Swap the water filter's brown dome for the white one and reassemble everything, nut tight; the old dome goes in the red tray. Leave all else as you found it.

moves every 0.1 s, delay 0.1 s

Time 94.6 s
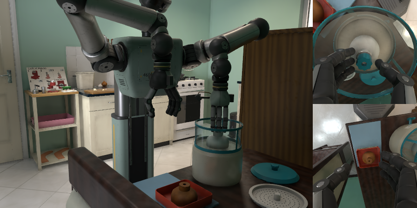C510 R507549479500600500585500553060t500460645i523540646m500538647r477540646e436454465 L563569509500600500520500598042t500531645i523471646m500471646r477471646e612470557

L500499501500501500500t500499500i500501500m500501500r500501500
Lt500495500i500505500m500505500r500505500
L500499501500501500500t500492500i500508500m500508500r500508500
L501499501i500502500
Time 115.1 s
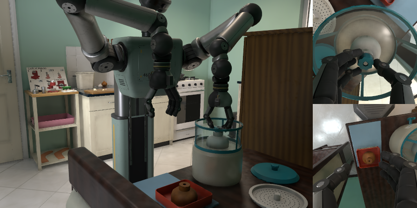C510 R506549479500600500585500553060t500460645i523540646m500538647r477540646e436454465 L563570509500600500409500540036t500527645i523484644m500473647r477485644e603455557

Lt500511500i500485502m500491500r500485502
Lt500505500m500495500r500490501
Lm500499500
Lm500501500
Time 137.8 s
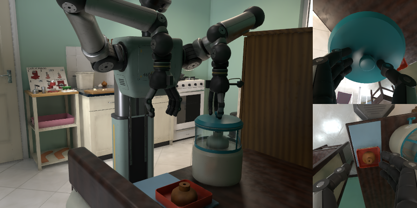C510 R507549479500600500585500553060t500460645i523540646m500538647r477540646e436454465 L562556509500600500496500400049t500534644i523464647m500467645r477464647e608457562

L503476501t500501500e496487510
L510472502t500505500i500497500m500496500r500497500
L519474502t500508500i500494500m500492501r500494500
L532480502t500511501i500491500m500489501r500490500
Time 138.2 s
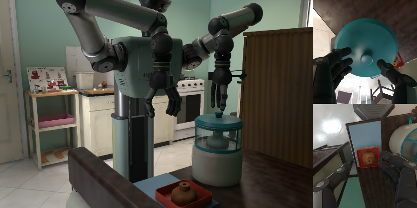C510 R506549479500600500585500553060t500460645i523540646m500538647r477540646e436454465 L566547509500600500496500400053t500536644i523463647m500465645r477463647e608453566

L543486503t500512501i500489500m500488501r500489500e503490525
L548489503t500513500i500488500m500488500r500488500e502490525
L548489503t500513500i500488500m500489500r500489500e505497520
L547490503t500512500i500489500m500489500r500489500e506501515
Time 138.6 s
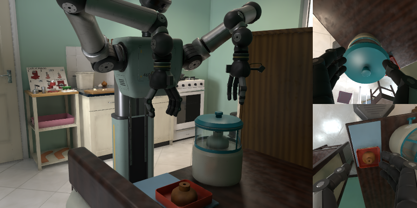C510 R507549479500600500585500553060t500460645i523540646m500538647r477540646e436454465 L584540510499600500496500400081t500549645i523450647m500451647r477450647e610450577

L544491503i500494500r500494500
L535493502
L525494502
L512496501
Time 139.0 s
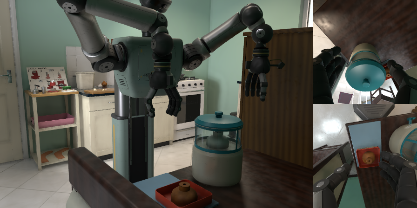C510 R507549479500600500585500553060t500460645i523540646m500538647r477540646e436454465 L602537511499600500496500400098t500558645i523442647m500442647r477442647e612450584

hold
hold
hold
hold
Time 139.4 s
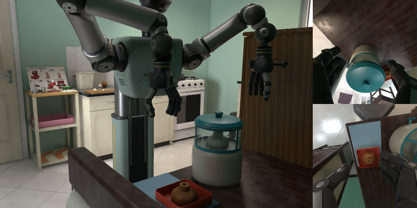C510 R507549479500600500585500553060t500460645i523540646m500538647r477540646e436454465 L604537511500600500496500400099t500559645i523442647m500442647r477442647e612450584

hold
hold
hold
hold
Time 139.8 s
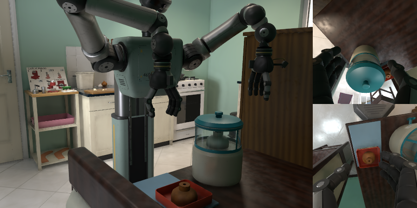C510 R507549479500600500585500553060t500460645i523540646m500538647r477540646e436454465 L604537511500600500496500400099t500559645i523442647m500442647r477442647e612450584

hold
hold
hold
hold
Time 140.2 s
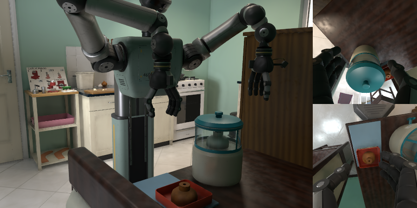C510 R507549479500600500585500553060t500460645i523540646m500538647r477540646e436454465 L604537511500600500496500400099t500559645i523442647m500442647r477442647e612450584

done
